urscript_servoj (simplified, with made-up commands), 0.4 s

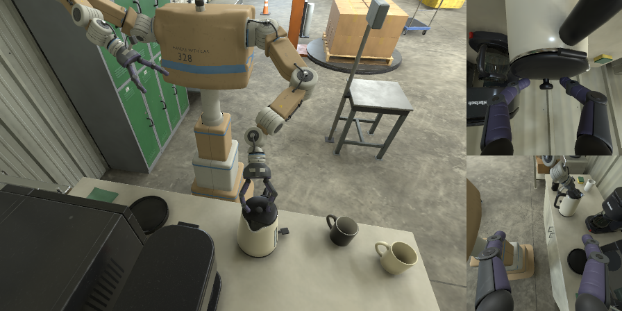R joints 147 46 -139 129 -9 22 -166, 332 -95 1377, 12 76 -63, 99 -13 3, 126, tips 0 -74 146, 0 74 147. L joints 68 39 -87 75 -27 -44 21, 632 343 1117, 76 16 -63, -20 98 1, 50, tips 0 34 146, 0 -32 146. Torso joints 743. Camera 1060 368 1780, -69 -17 -70, -21 98 -2
right: servoj([2.5680, 0.8004, -2.4303, 2.2589, -0.1552, 0.3878, -2.9019])
right: rq_move(0)
right: set_thumb([0.000, -0.074, 0.146])
right: set_index([0.000, 0.074, 0.147])
left: servoj([1.1884, 0.6742, -1.5102, 1.3120, -0.4712, -0.7669, 0.3585])
left: rq_move(155)
left: set_thumb([0.000, 0.034, 0.146])
left: set_index([0.000, -0.032, 0.146])
set_torso([0.743])

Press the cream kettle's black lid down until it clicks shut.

right: servoj([2.5766, 0.8053, -2.4298, 2.2697, -0.1582, 0.3840, -2.8983])
left: servoj([1.2155, 0.7002, -1.4430, 1.3929, -0.6100, -0.8214, 0.4262])
left: rq_move(0)
left: set_thumb([0.000, 0.081, 0.144])
left: set_index([0.000, -0.092, 0.138])
